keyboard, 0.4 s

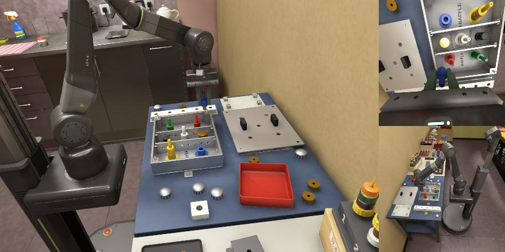R 9 466 878, 0 100 1, -100 0 0, 24. Base. Camera 608, -5 54 84, 100 10 0

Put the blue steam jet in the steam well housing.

> a17 f6 s91 x24
